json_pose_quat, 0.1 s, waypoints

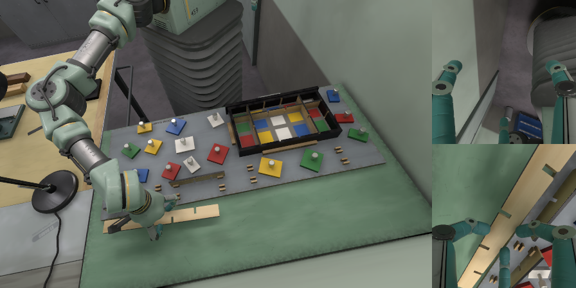R 427 -604 62, 0 0 -100, -74 68 0, 42, tips 0 -32 133, 23 15 132, -24 15 132. L 264 158 353, -12 39 -91, 4 -92 -39, 142, tips 0 82 147, 71 -41 147, -71 -41 147. Base. Camera 690 -552 679, -41 33 -85, 75 65 -11
{"right": {"position": [0.427, -0.604, 0.062], "rotation": [0.001, -0.403, 0.915, 0.000], "gripper": 0.042, "thumb": [0.000, -0.032, 0.133], "index": [0.023, 0.015, 0.132], "middle": [-0.024, 0.015, 0.132]}, "left": {"position": [0.264, 0.158, 0.353], "rotation": [0.200, -0.978, -0.033, 0.052], "gripper": 0.142, "thumb": [0.000, 0.082, 0.147], "index": [0.071, -0.041, 0.147], "middle": [-0.071, -0.041, 0.147]}, "base": [0.000, 0.000, 0.000]}

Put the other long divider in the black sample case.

{"right": {"position": [0.432, -0.554, 0.089], "rotation": [0.001, -0.300, 0.954, 0.000], "gripper": 0.028, "thumb": [0.000, -0.028, 0.131], "index": [0.022, 0.012, 0.131], "middle": [-0.022, 0.012, 0.131]}, "left": {"position": [0.263, 0.158, 0.353], "rotation": [0.202, -0.978, -0.031, 0.053]}, "base": [0.000, 0.000, 0.001]}
